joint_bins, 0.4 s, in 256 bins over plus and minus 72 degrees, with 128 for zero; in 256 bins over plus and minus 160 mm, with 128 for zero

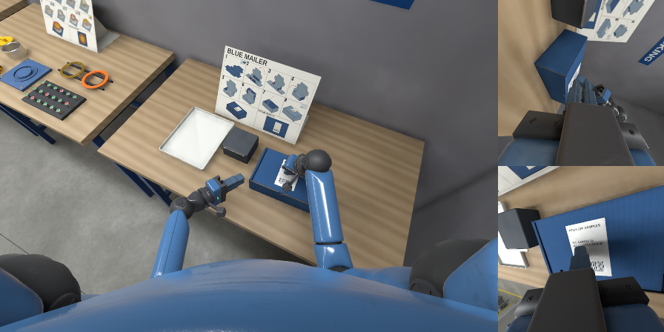R joints -2 -3 107 10 -82 31, 495 -162 104, 36 19 -91, -42 -84 -34, 0. L joints -3 -13 91 84 -52 1, 458 19 121, 54 -82 -21, 22 -10 97, 9. Torso joints 818. Base. Head -2 61. Camera 96 -2 876, 48 -2 -88, -3 -100 0

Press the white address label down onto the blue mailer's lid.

123 120 133 126 131 132 1 128 129 127 128 128 128 25 128 128 128 128 128 128
